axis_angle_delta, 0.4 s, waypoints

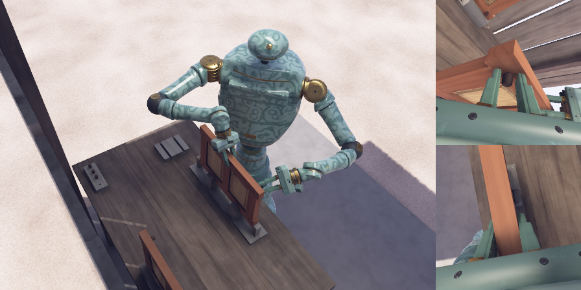R 414 -38 1124, 33 38 -86, 76 -65 1, 28. L 509 120 1129, 44 -84 -31, -41 -50 76, 24. Base. Camera 1423 137 2388, -64 -15 -75, -27 96 4

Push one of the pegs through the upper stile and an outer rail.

right position: 0.1 0.1 -0.2; rotation: -0.08 0.33 0.94 0.5; gripper: 1.7
left position: -2.0 1.1 -0.4
base: 0.0 0.0 0.0
